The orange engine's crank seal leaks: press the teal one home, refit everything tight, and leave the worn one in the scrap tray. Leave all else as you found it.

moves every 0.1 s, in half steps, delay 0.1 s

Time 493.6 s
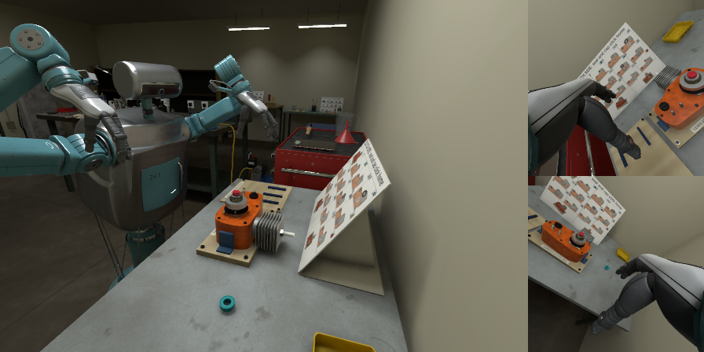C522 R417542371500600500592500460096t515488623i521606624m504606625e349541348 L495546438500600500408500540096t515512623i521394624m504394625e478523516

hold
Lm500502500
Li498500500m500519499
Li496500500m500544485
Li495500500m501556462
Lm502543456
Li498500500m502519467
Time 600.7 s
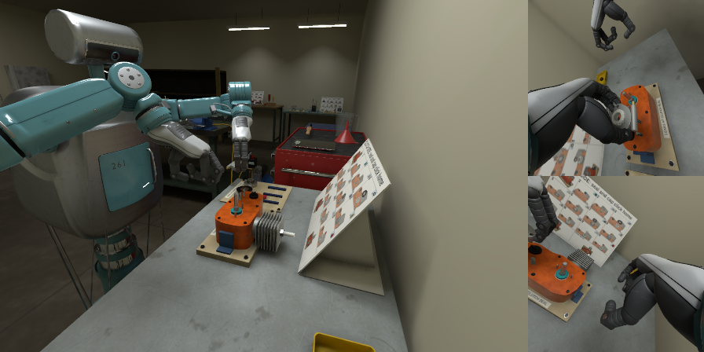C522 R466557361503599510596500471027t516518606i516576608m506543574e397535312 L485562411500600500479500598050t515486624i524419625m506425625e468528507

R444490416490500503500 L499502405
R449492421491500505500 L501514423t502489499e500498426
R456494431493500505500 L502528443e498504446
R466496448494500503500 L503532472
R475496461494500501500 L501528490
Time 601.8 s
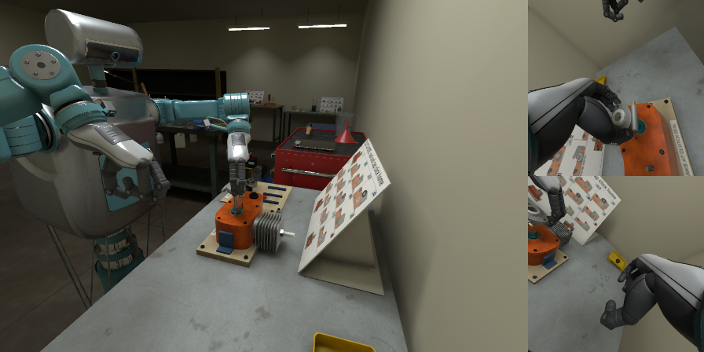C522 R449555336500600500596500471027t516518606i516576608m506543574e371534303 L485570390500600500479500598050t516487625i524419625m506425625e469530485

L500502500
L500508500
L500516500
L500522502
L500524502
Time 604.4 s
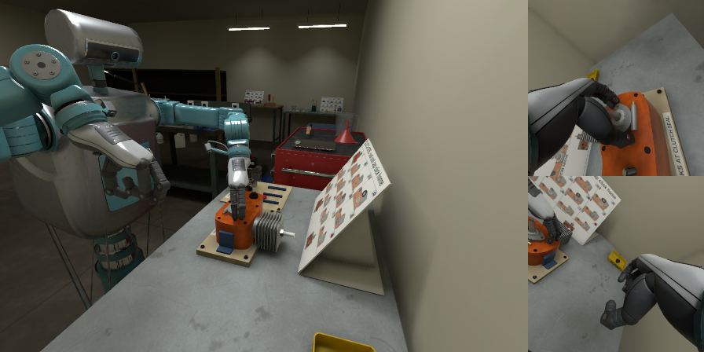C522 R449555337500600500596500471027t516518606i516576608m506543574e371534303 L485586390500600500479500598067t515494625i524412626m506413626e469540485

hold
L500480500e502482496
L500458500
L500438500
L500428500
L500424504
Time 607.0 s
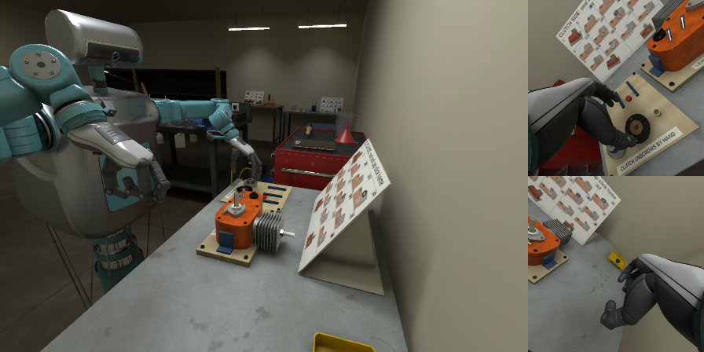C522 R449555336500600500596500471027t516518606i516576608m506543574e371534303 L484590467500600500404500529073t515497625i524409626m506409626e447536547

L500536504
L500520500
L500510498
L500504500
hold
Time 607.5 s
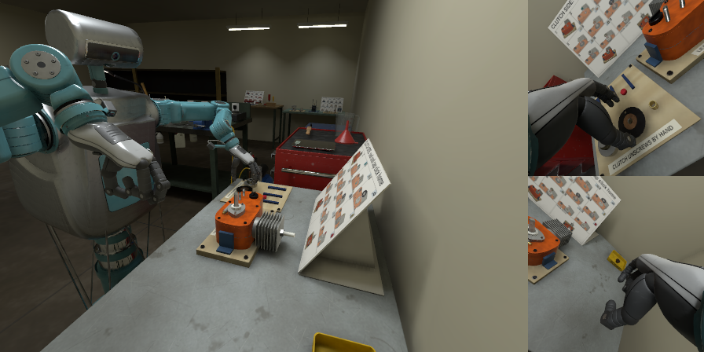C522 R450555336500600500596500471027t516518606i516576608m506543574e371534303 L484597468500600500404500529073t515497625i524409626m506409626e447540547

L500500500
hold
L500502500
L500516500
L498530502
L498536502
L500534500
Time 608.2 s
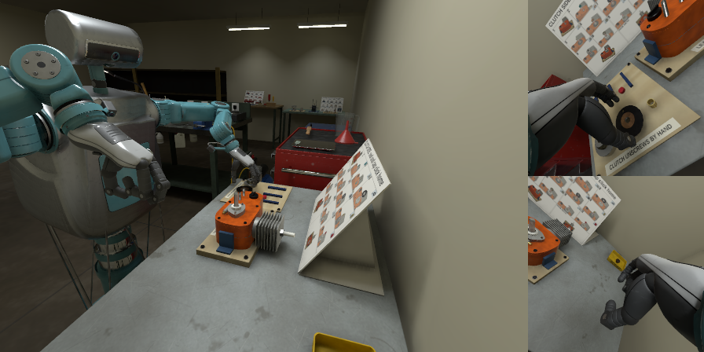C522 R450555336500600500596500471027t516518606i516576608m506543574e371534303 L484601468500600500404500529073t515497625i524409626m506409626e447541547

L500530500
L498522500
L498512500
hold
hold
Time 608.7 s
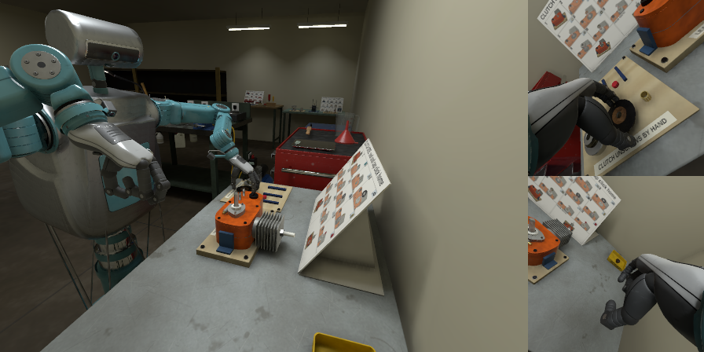C522 R450555336500600500596500471027t516518606i516576608m506543574e371534303 L483607469500600500404500529073t515497625i524409626m506409626e447544547

Lt500498500i500502500m500503500
Lt500496500i500504500m500505500
hold
Lt500496500i500504500m500504500
Lt500496500i500504500
Lt500499500i500499500m500501500
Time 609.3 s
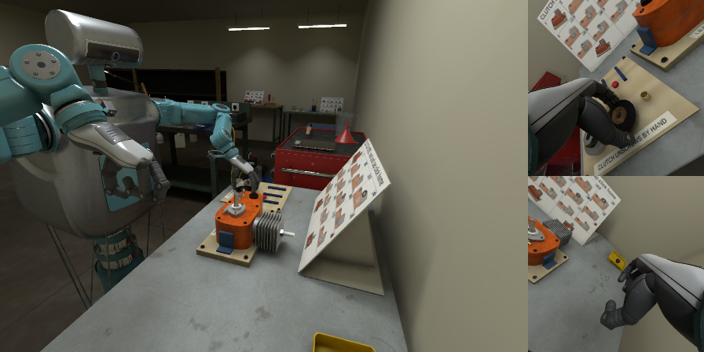C522 R450555336500600500596500471027t516518606i516576608m506543574e371534303 L483607468500600500404500529065t515494625i524413626m506414626e447544547

Li500499500
hold
Li500501500m500501500
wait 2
L500494500t500499500
L500488500
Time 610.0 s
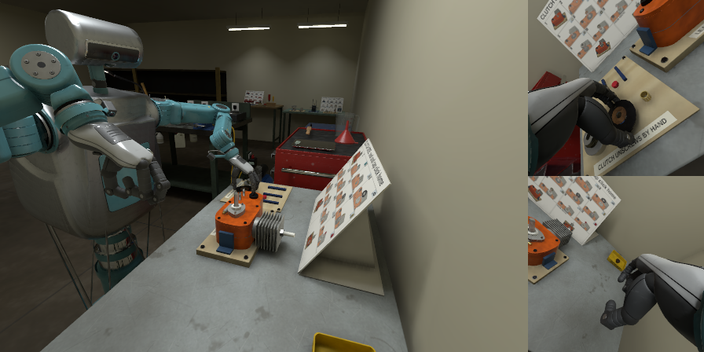C522 R450555336500600500596500471027t516518606i516576608m506543574e371534303 L483607468500600500404500529064t515493625i524414626m506415626e447544547

L502486500
L500484500e500486502
L500478500
L500474500
L500474500
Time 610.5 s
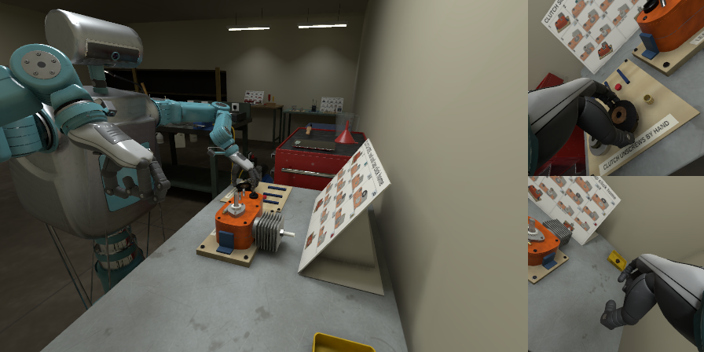C522 R450555336500600500596500471027t516518606i516576608m506543574e371534303 L484603468500600500404500529064t515493625i524414626m506415626e447542547

L500474500
L500484500
hold
hold
L500486500
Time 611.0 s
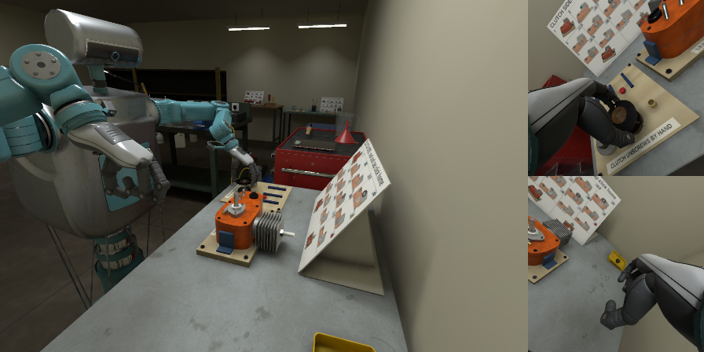C522 R449555336500600500596500471027t516518606i516576608m506543574e371534303 L483599468500600500404500529064t515493625i524414626m506415626e446540548

L500468498
L501450494
L500440486500502500500
L501440470500512500500
L501448456500522500500
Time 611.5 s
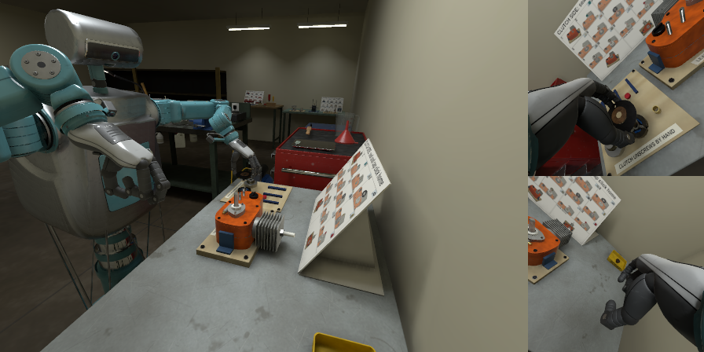C522 R450555337500600500596500471027t516518606i516576608m506543574e371534303 L484589467500600500405500530064t515493625i524414626m506415626e447537547

L502460443500530500500e528480467
L501470434500534500500e532480462
L502476427500536500500e535484454
L502478425500536500500e535488452
L501478423498536500500e533490450
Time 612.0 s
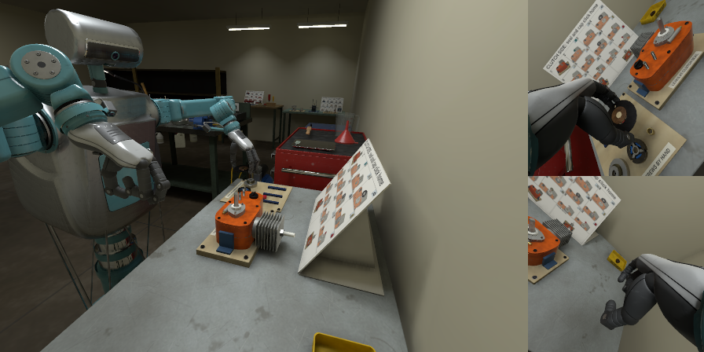C522 R450555336500600500596500471027t516518606i516576608m506543574e371534303 L484579451500600500416500554064t515493625i524414626m506415626e455532538

L501478423498536500500e530490448
L501478423500536500500e530490444
L502480425500536500500e528490443
L502480425498536500500
L502478425498536500500
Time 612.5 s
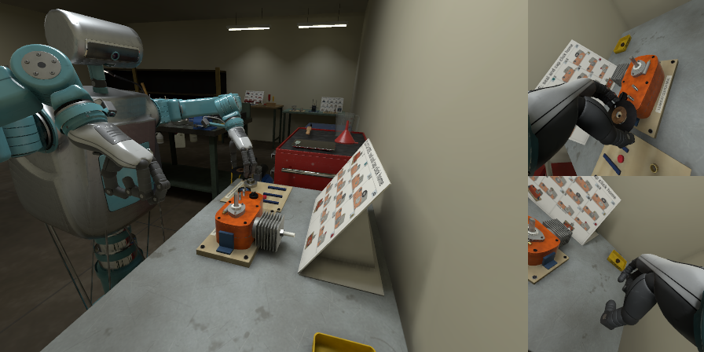C522 R449555336500600500596500471027t516518606i516576608m506543574e371534303 L484573431499600501439499579064t515493625i524414626m506415626e463529523

L501478423500536500500
L501480423500536498500
L501480423498536500500
L502480425498536500500
L502478425500536498500
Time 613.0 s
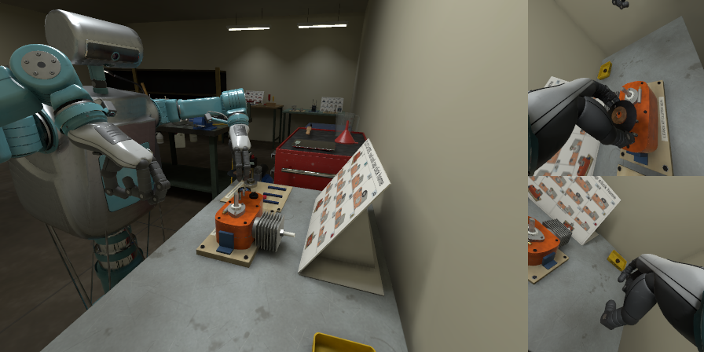C522 R450555336500600500596500471027t516518606i516576608m506543574e371534303 L484567410499600501469499595064t515493625i524414626m506415626e468528505

L502482425500534498500e501496421
L501496436498530500500e500502426
L500510448498526500500e497510440
L501524470
L501528488500504498500
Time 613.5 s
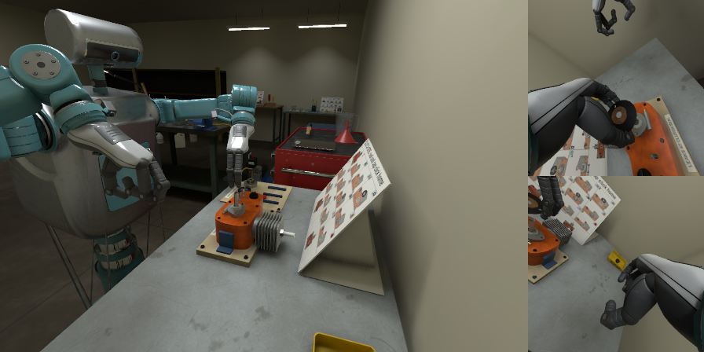C522 R449555336500600500596500471027t516518606i516576608m506543574e371534303 L485565393499600500498500600064t515493625i524414626m506415626e469529485

L500520500
L500510500
hold
hold
hold
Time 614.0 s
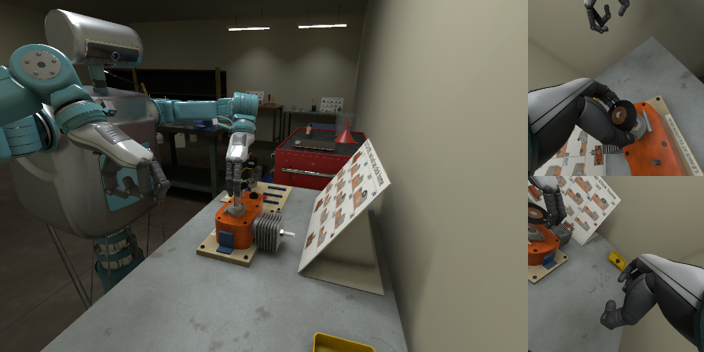C522 R450555336500600500596500471027t516518606i516576608m506543574e371534303 L485570391500600500500500600064t515493625i524414626m506415626e469531483

L500510504500504500500
L503520506500506500500
L502522504500506500500
L502518502
L500516500
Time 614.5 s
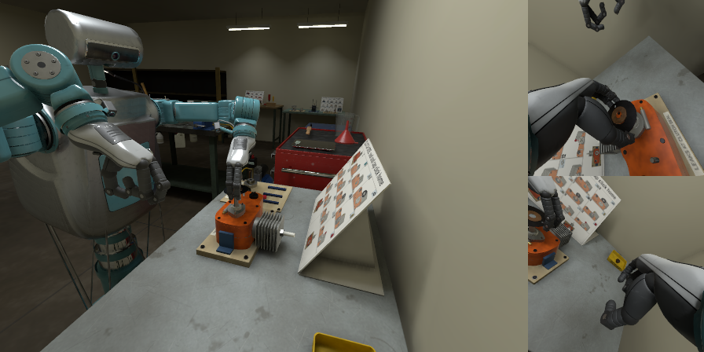C522 R450555336500600500596500471027t516518606i516576608m506543574e371534303 L485573392500600500503500600064t515493625i524414626m506415626e469534484

L500516500
L500520500
L500526498
L500530496
L500528496
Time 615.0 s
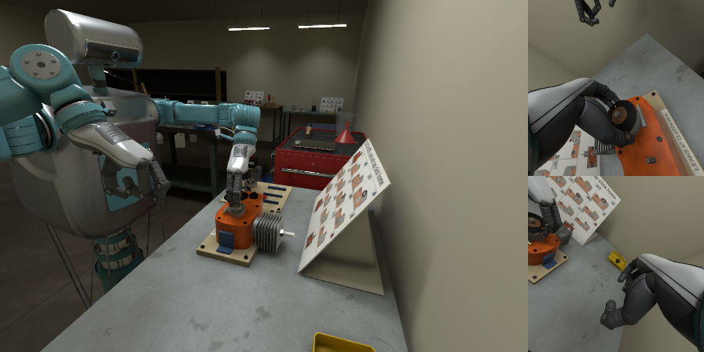C522 R450555336500600500596500471027t516518606i516576608m506543574e371534303 L485578392500600500504500600064t515493625i524414626m506415626e469537484

L502522498
L500518500
L500514500
L500512500
L500512500
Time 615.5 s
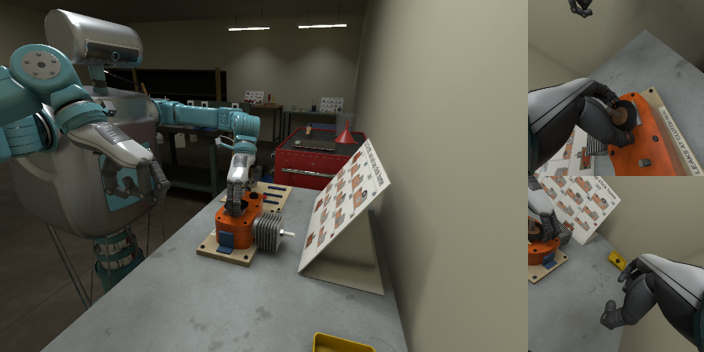C522 R450555336500600500596500471027t516518606i516576608m506543574e371534303 L485584391500600500504500600064t515493625i524414626m506415626e469540484

L500512500
L500508500
Lt500501500i500499500m500499500
Lt500502500i500498500m500498500
Lt500503500i500497500m500497500
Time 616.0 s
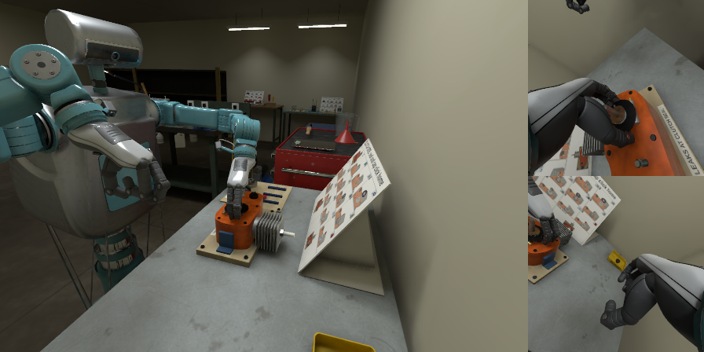C522 R450555336500600500596500471027t516518606i516576608m506543574e371534303 L485586391500600500504500600064t515493625i524414626m506415626e469541484

Lt500503500i500497500m500497500
Lt500503500i500497500m500495500
hold
hold
hold
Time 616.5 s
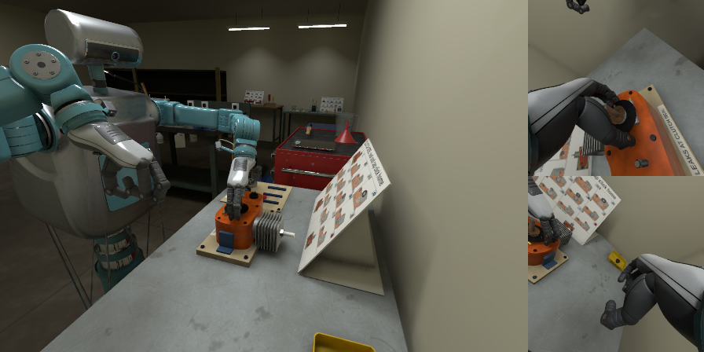C522 R450555336500600500596500471027t516518606i516576608m506543574e371534303 L485586391500600500504500600072t515497625i524410626m506410626e469541484

hold
L500482500
L500460500e500474502
L500438500e500462500
L500426502e500458498
L499422506
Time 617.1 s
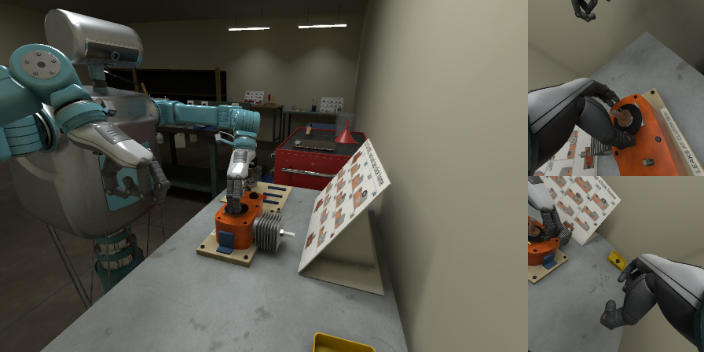C522 R450555336500600500596500471027t516518606i516576608m506543574e371533303 L485579391500600500504500600073t515497625i524409626m506409626e469537483

L500426516500498500500i500499500
L500452534500484500500i500500499
L500486550500472502500i500499500
L499508563500466502500t500499500m500501500
L498518571500464500500i500501500e497494579
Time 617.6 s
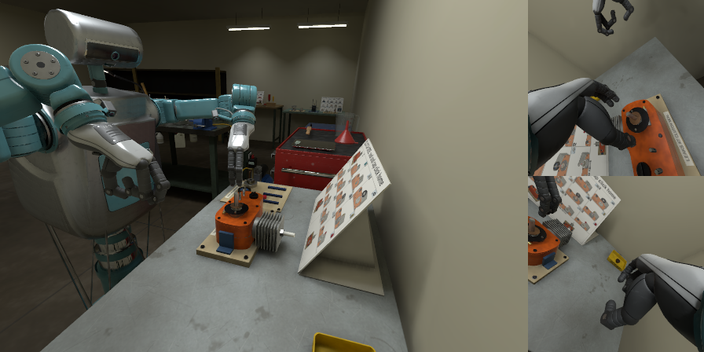C522 R449555336500600500596500471027t516518606i516576608m506543574e371534303 L485564398500600500493500600074t515497625i524409625m506409626e469529491

L498518571500464500500e491490582
L498520573500466500500i500501500m500501500
L500520572500466500500
L498522573500466502500t500499500
L498520571502464502500i500501500
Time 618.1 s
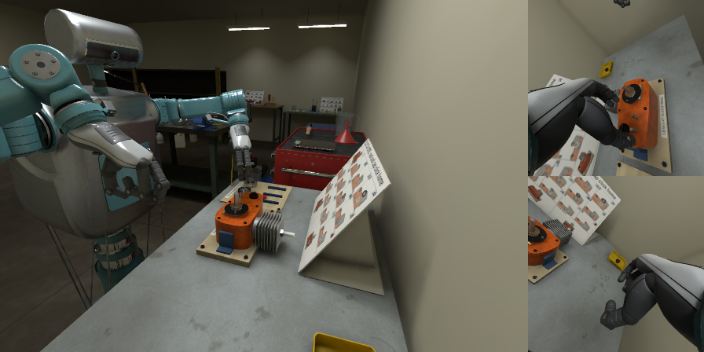C522 R450555336500600500596500471027t516518606i516576608m506543574e371534303 L485569417501600499461501592072t515497625i524409625m506410626e467528511

L498520571502464502500
L500518570500466500500i499500500
L498520573500466500500m500501500
L498520573502464500500t500499500i500502500m500502500e472500555
L498520571502464502500i500501500m500501500
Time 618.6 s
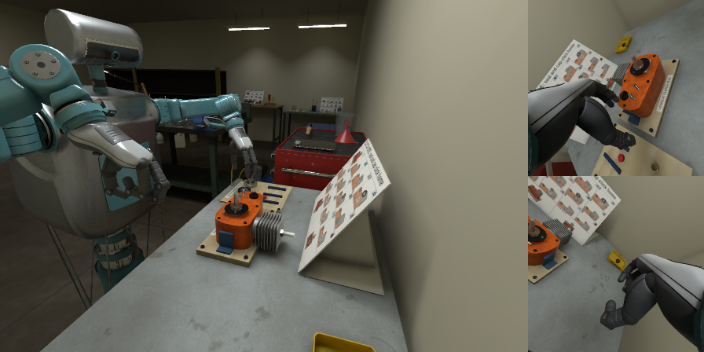C522 R450555336500600500596500471027t516518606i516576608m506543574e371534303 L484574436500600499434501575071t515496625i523410625m506410626e461530528

L500520570500466502500
L500522570500466500500
L498520571502466500500i500501500m500501500
L498522569502466500500t500499500i500502500m500502500
L499530561500466500500i500501500m500501500
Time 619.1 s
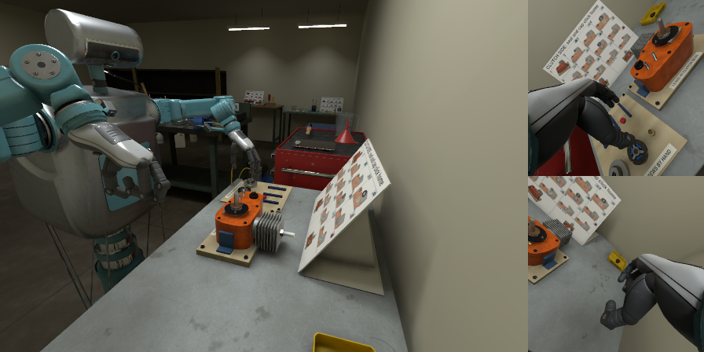C522 R450555337500600500596500471027t516518606i516576608m506543574e371534303 L484580455500600500413500549070t515495625i523411625m506411626e453532541

L500538552500468500500
L500550538502480502500m500501500
L499558524i500501500
L499552512500500500500t500499500
L500536504
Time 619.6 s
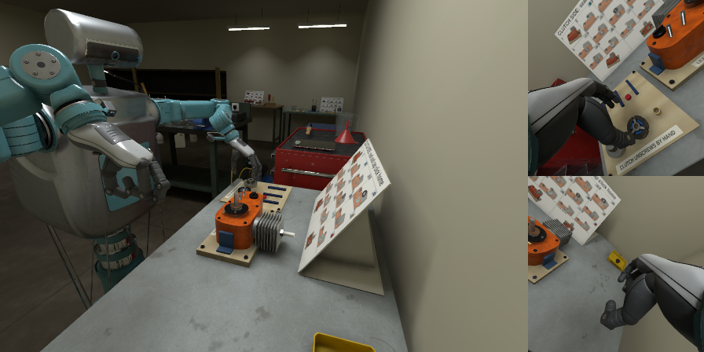C522 R449555336500600500596500471027t516518606i516576608m506543574e371533303 L484591468499600500404499529067t515495625i523412625m506413626e447537547

L500520500
L500510498t500499500
L500504500
hold
hold
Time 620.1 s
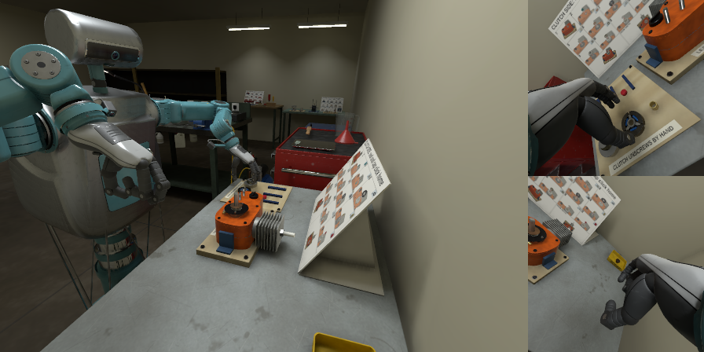C522 R450555336500600500596500471027t516518606i516576608m506543574e371533303 L484597468500600500405500530066t515494625i523413625m506413626e446540548

hold
L500516500e504498496
L500532500
L500540500
L498540500
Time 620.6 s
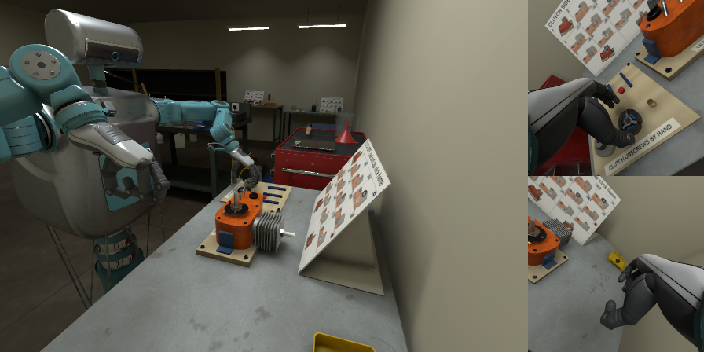C522 R450555336500600500596500471027t516518606i516576608m506543574e371534303 L484601468500600500405500530066t515494625i523413625m506413626e447540547

L498534500
L500526500
L500514500
L500504500
hold
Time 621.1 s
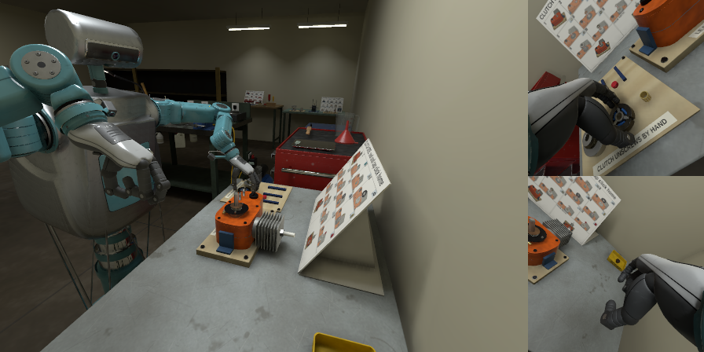C522 R450555336500600500596500471027t516518606i516576608m506543574e371534303 L484608468500600500405500530066t515494625i523413625m506413626e447543547

Lt500498500i500503500m500503500
Lt500496500i500505500m500505500
Lt500496500m500505500
Lt500496500i500505500m500505500
Lt500496500i500505500m500506500
Lt500496500i500505500m500506500
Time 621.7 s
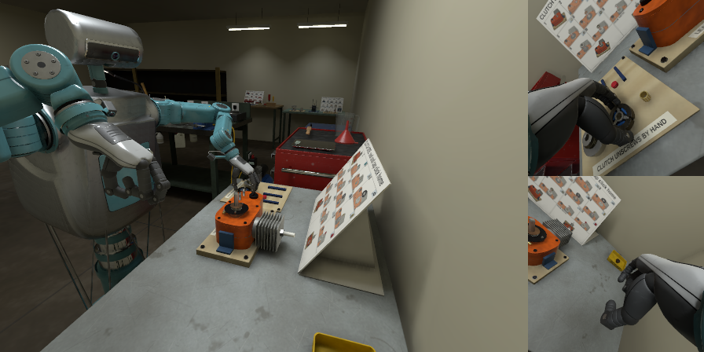C522 R450555336500600500596500471027t516518606i516576608m506543574e371534303 L484608468500600500405500530056t515489625i523419625m506419626e447543547

Lt500496500i500505500m500506500
Lt500496500i500505500m500500499
Lt500495500i500502500m500503499
Lt501482497i500507499m500509497
Lt502470493i499514497m500516495
Lt503466491i499516497m500517495
Lt503465490i498518496m499519494
hold
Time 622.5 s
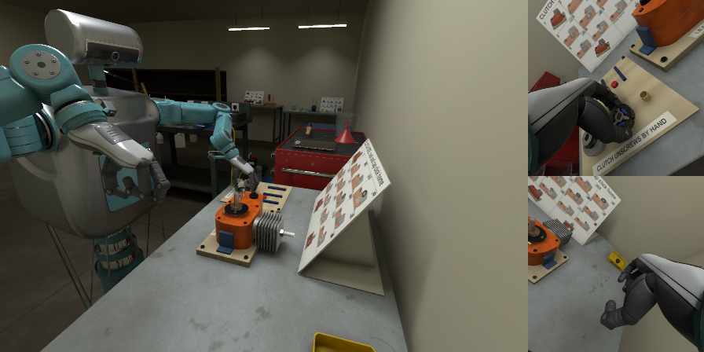C522 R450555336500600500596500471027t516518606i516576608m506543574e371534303 L484608468500600500405500530046t516484624i524424625m506424625e447543547

hold
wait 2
L500484500
L500464500
L500442498
L502426496
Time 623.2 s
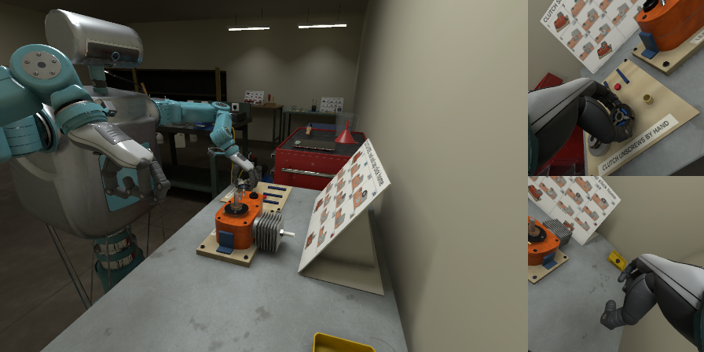C522 R450555336500600500596500471027t516518606i516576608m506543574e371534303 L484603468500600500405500530045t516484624i524424625m505424625e447542547

L502418486
L501418474500498500500e522464477
L499430456500484500500
L499442442500470500500t501466491i498518496m501519495
L502458425502464500500
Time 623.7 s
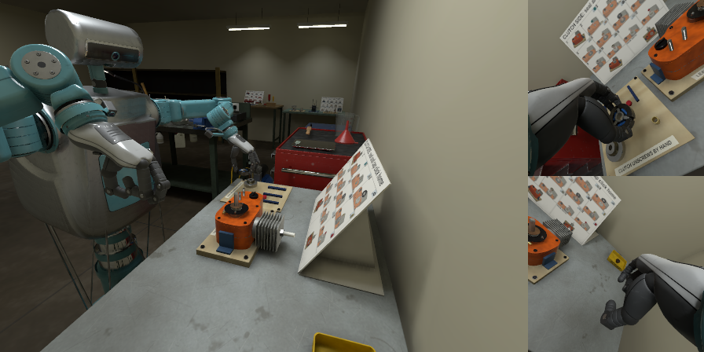C522 R449555337500600500596500471027t516518606i516576608m506543574e371534303 L484583461500600499402500522045t516484624i524424625m505424625e451534543

L502466415502464500500
L502472409500464500500e556476371
L502474407500464500500e542470370
L499474405500464500500e525454368
L499474405500462500500e507436370
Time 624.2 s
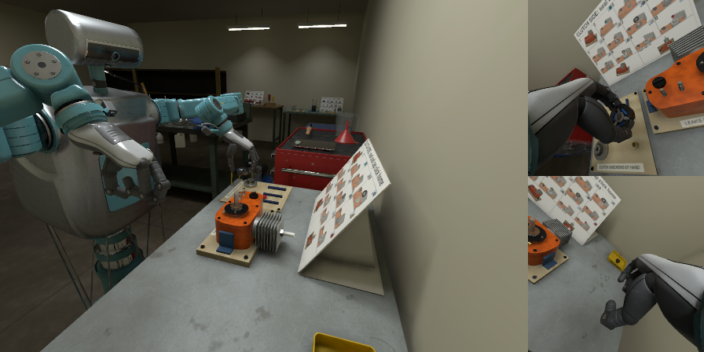C522 R450555337500600500596500471027t516518606i516576608m506543574e371534303 L484575438499600500401499488046t515484624i524424625m507424626e467528511

L502472407500462498500e494440374
L502472407500464498500e486464379
L502474407500464500500e480488379
L502474407498464500500t503466490e470492381
L502474407498464498500
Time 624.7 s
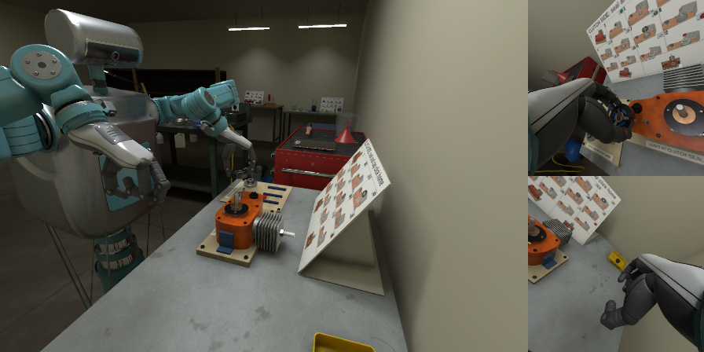C522 R450555336500600500596500471027t516518606i516576608m506543574e371534303 L484568413499600500411499455046t515484624i524424625m507424626e465516477

L502476409500464498500
L503490417500468498500
L503506433500474498500
L502520462500484498500
L503526488
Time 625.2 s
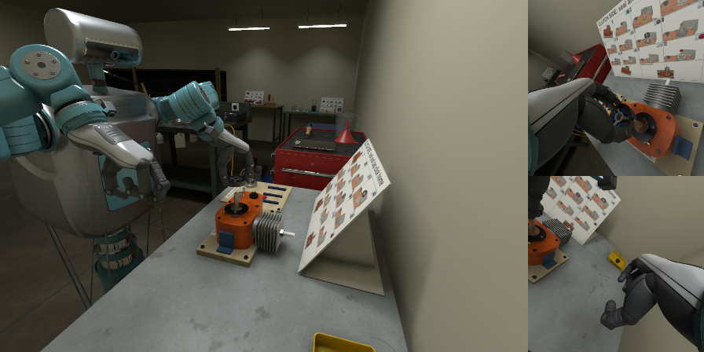C522 R450555336500600500596500471027t516518606i516576608m506543574e371533303 L484566392499600500427500431046t515484624i524424625m507424626e451519447

L504520500
L502510500
Lt504466490
hold
hold
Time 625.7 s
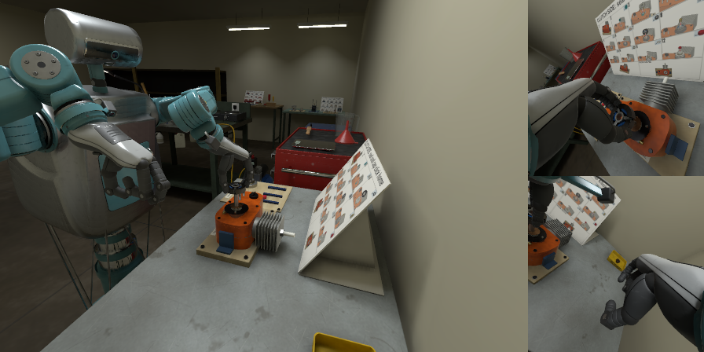C522 R450555336500600500596500471027t516518606i516576608m506543574e371533303 L485570391500600500428500431046t515484624i524424625m507424626e450522444

hold
L500506502t503468492i497517497m499517495
L500512502t502469492i497516497
L502516502t502470493m499516495
L502516502t501471493i498515497
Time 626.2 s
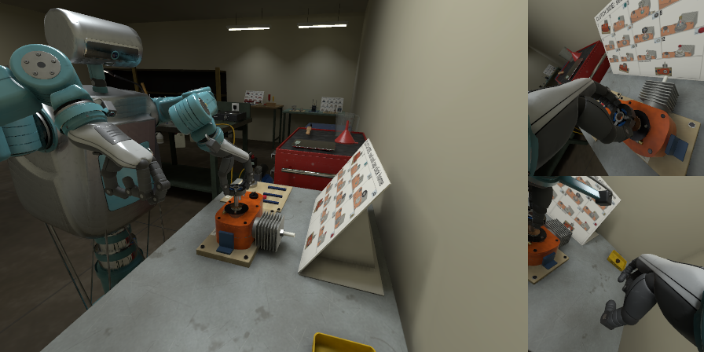C522 R450555336500600500596500471027t516518606i516576608m506543574e371533303 L485571391500600500428500431046t517485624i523424625m506424626e450522445

L500518500i499515497m500515496
L500520500
L500524500t501472494
L500524500
L500522500i498514497
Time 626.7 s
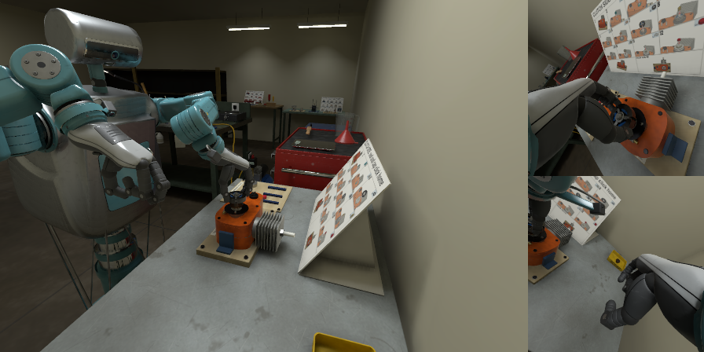C522 R450555336500600500596500471027t516518606i516576608m506543574e371533303 L485577391500600500428500431046t517485624i524424625m506424626e451526445

L500518500m500514496
L500510498498502500500
L500502498498506500500
L498500498500512500500
L498502498500524500500t500472494
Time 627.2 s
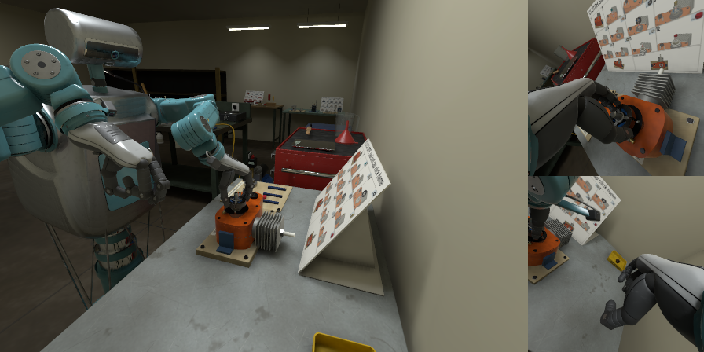C522 R450555337500600500596500471027t516518606i516576608m506543574e371533303 L485580391500600500426500433046t516485624i523424625m506425626e452528445

L500502498500554502500
L500500498500584502500e549496573
L500500498500598500500e552510589
L498500498500600500500
L498500500500600500500
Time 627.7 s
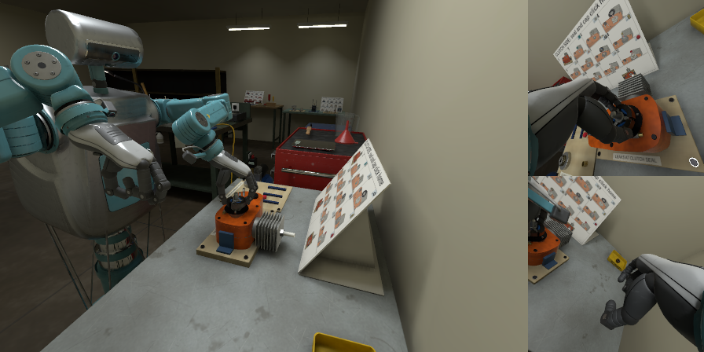C522 R450555337500600500596500471027t516518606i516576608m506543574e371534303 L485580391500600500400500491046t516485624i523424625m506425626e461527460

L498500500498602502500
L498500500500602502500e521508582
L498500500500600502500
L498500500500596502500
L498502502498594502500
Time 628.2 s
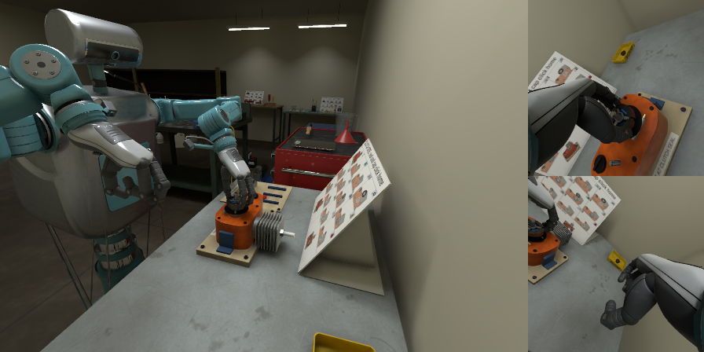C522 R450555336500600500596500471027t516518606i516576608m506543574e371533303 L485580391500600501433500575046t516485624i523424625m506424626e468529481

L500500502500592502500
L500500502500588502500
L500500502500572502500
L500500502500544502500e498512486
L500500502500520500500t500473494
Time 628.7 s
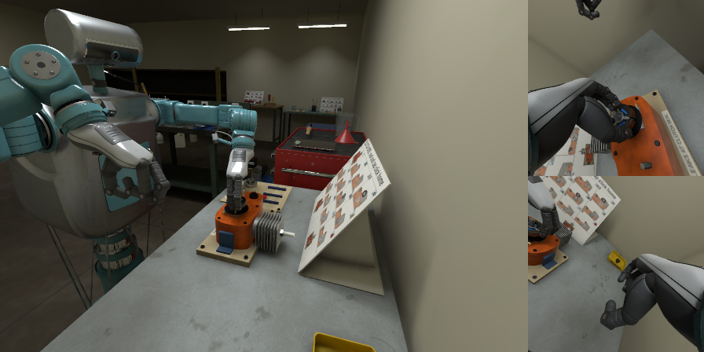C522 R450555336500600500596500471027t516518606i516576608m506543574e371534303 L485580391500600500502500600046t516485624i523424625m506424626e469537484

hold
hold
hold
Lt499486498i500507499m500508498
Lt501500500i500500501m500501500
Lt500501500i500499500m500499500
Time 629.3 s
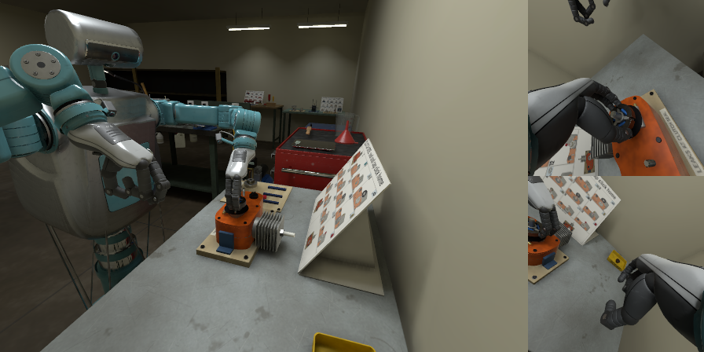C522 R450555336500600500596500471027t516518606i516576608m506543574e371534303 L485580391500600500507500600047t515485624i524424625m506424626e469537483

Lt500502500i499499500m500499500
Lt500502500i499498500m500498500
L500502500t500503500i500498500m500498500
Lt500505500i500494500m500494500
Lt500503500m500495499
Li501497500
Lm501500500
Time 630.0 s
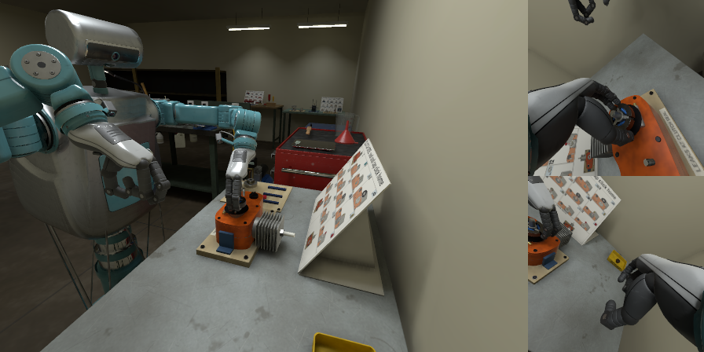C522 R450555337500600500596500471027t516518606i516576608m506543574e371534303 L485580391500600500507500600059t516491625i523416626m506417626e469537483

L511500489500496500500t500499500
L527498471500490500500i500501500m500501500
L536498460500484500500
L531498458500482500500t499496500
L517498458500482500500t500493500
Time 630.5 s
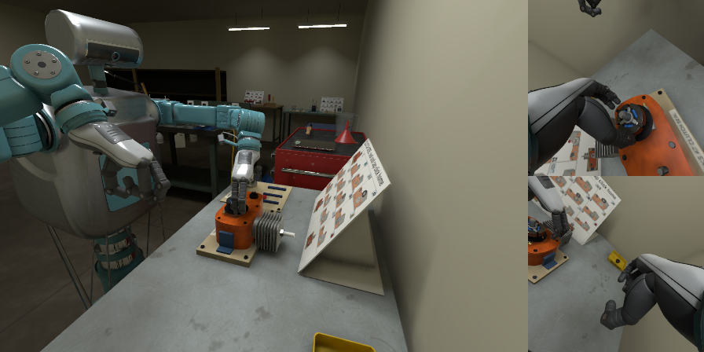C522 R450555337500600500596500471027t516518606i516576608m506543574e371534303 L489580387500600501500499600065t515496624i524416626m506417625e468537477

L501498458500482498500t502491500
L485498459498482498500t504491500
L472500467498482500500t507492500
L462502480500482502500t509496501e498482498
L455502497500482500500t511501501
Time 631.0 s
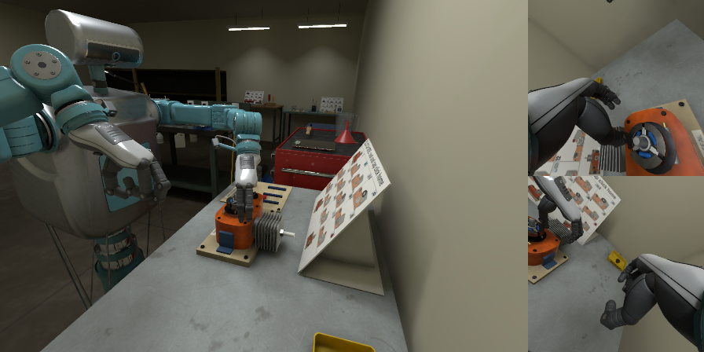C522 R450555336500600500596500471027t516518606i516576608m506543574e371534303 L490580377500600500484500599053t508485623i524417626m506417625e466536469

L461502514500480500500t509506501
L471504529500480500500t506508501
L484504538500482500500t502509501
L499502542500482500500t499510500
L515502543500482500500t496510500
